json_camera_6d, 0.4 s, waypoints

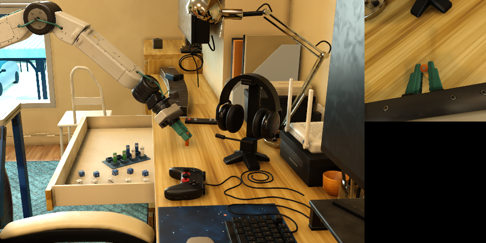R 16 52 1516, 66 75 -9, -42 27 -86, 13. Camera 651, 0 -95 -30
{"arm": {"position": [0.016, 0.052, 1.516], "rotation": [0.623, -0.605, -0.496, -0.425, 0.270, -0.864], "gripper": 0.013}}

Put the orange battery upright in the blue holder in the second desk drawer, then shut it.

{"arm": {"position": [0.016, 0.043, 1.513], "rotation": [0.624, -0.605, -0.495, -0.425, 0.270, -0.864], "gripper": 0.000}}
